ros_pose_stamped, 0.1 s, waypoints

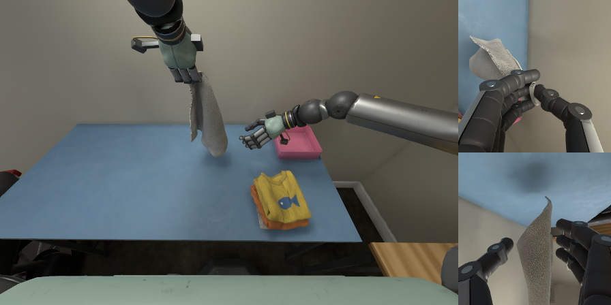R 584 -73 193, 17 80 -57, -98 21 0, 58, tips 0 -39 145, 23 37 146, 0 37 146, -23 37 147. L 598 109 421, 64 -1 -77, 77 -2 64, 0, tips 0 6 143, 23 -3 144, 0 -12 147, -23 -5 145. Base. Head 0 49. Camera 133 -1 602, 66 0 -75, 0 -100 0
right_pose: {position: {x: 0.5842, y: -0.0730, z: 0.1927}, orientation: {x: -0.558, y: 0.689, z: 0.291, w: 0.361}}
right_gripper: {position: 0.0583}
right_thumb: {thumb_x: 0.0000, thumb_y: -0.0387, thumb_z: 0.1450}
right_index: {index_x: 0.0230, index_y: 0.0369, index_z: 0.1464}
right_middle: {middle_x: 0.0000, middle_y: 0.0373, middle_z: 0.1462}
right_ring: {ring_x: -0.0230, ring_y: 0.0373, ring_z: 0.1470}
left_pose: {position: {x: 0.5982, y: 0.1091, z: 0.4214}, orientation: {x: 0.673, y: 0.657, z: 0.238, w: 0.243}}
left_gripper: {position: 0.0003}
left_thumb: {thumb_x: 0.0000, thumb_y: 0.0063, thumb_z: 0.1429}
left_index: {index_x: 0.0230, index_y: -0.0025, index_z: 0.1436}
left_middle: {middle_x: 0.0000, middle_y: -0.0117, middle_z: 0.1472}
left_ring: {ring_x: -0.0230, ring_y: -0.0047, ring_z: 0.1446}
base: {forward: 0.0000, left: 0.0000, turn_left: 0.000}
head: {pan: 0.002, tilt: 0.849}

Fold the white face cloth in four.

right_pose: {position: {x: 0.5633, y: -0.0546, z: 0.1952}, orientation: {x: -0.531, y: 0.709, z: 0.277, w: 0.372}}
right_gripper: {position: 0.0540}
right_thumb: {thumb_x: 0.0000, thumb_y: -0.0362, thumb_z: 0.1445}
right_index: {index_x: 0.0230, index_y: 0.0353, index_z: 0.1464}
right_middle: {middle_x: 0.0000, middle_y: 0.0369, middle_z: 0.1462}
right_ring: {ring_x: -0.0230, ring_y: 0.0357, ring_z: 0.1465}
left_pose: {position: {x: 0.6004, y: 0.1177, z: 0.4201}, orientation: {x: 0.631, y: 0.698, z: 0.252, w: 0.227}}
left_gripper: {position: 0.0000}
left_thumb: {thumb_x: 0.0000, thumb_y: -0.0026, thumb_z: 0.1383}
left_index: {index_x: 0.0230, index_y: -0.0032, index_z: 0.1436}
left_middle: {middle_x: 0.0000, middle_y: -0.0008, middle_z: 0.1432}
left_ring: {ring_x: -0.0230, ring_y: -0.0033, ring_z: 0.1440}
base: {forward: -0.0004, left: -0.0007, turn_left: -0.001}
head: {pan: 0.005, tilt: 0.850}
